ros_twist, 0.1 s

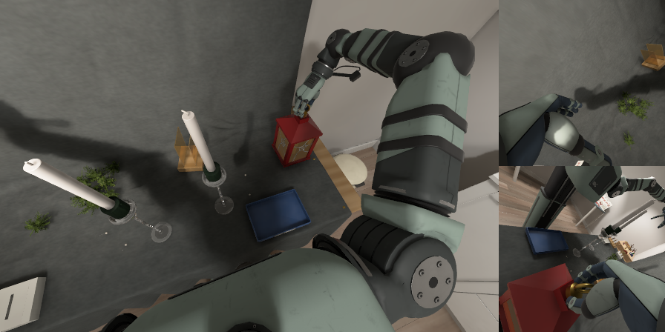R 510 -360 237, 0 0 -100, -36 93 0, 20, tips 13 23 104, 20 57 105, 5 56 105, -8 36 47. L 419 552 520, 0 0 -100, -98 19 0, 81, tips 13 10 103, 18 -89 104, 3 -90 105, -11 -90 102. Base. Head -20 59. Camera 118 -23 687, 48 -18 -86, -34 -94 0

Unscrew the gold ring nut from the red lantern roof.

right_twist: {linear: {x: 0.004, y: 0.001, z: 0.001}, angular: {x: 0.03, y: -0.06, z: 1.41}}
right_gripper: {position: 0.005}
right_thumb: {thumb_x: 0.000, thumb_y: 0.000, thumb_z: 0.000}
right_index: {index_x: 0.000, index_y: 0.000, index_z: 0.000}
right_middle: {middle_x: 0.000, middle_y: 0.000, middle_z: 0.000}
right_ring: {ring_x: 0.000, ring_y: 0.000, ring_z: 0.000}
left_twist: {linear: {x: 0.000, y: 0.000, z: 0.000}, angular: {x: 0.00, y: 0.00, z: 0.00}}
left_gripper: {position: 0.081}
left_thumb: {thumb_x: 0.000, thumb_y: 0.000, thumb_z: 0.000}
left_index: {index_x: 0.000, index_y: 0.000, index_z: 0.000}
left_middle: {middle_x: 0.000, middle_y: 0.000, middle_z: 0.000}
left_ring: {ring_x: 0.000, ring_y: 0.000, ring_z: 0.000}
cmd_vel: {linear: {x: 0.000, y: 0.000}, angular: {z: 0.00}}
head: {pan: 0.00, tilt: 0.00}
